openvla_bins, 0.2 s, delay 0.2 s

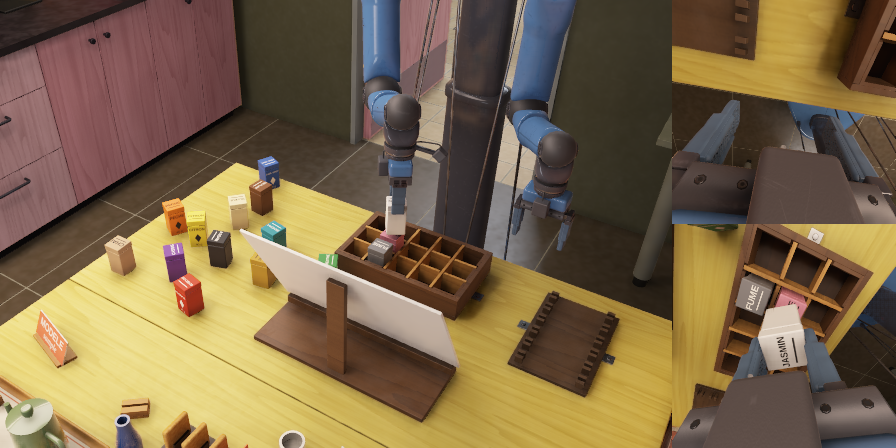R 138 -48 1561, 0 83 56, -1 -56 83, 43. L 456 26 1552, 0 80 60, -84 -32 44, 94. Base. Camera 1074, 0 -80 -60

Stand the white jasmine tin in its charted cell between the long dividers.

149 138 120 132 151 144 91 128 128 128 128 128 128 255 128 128 128
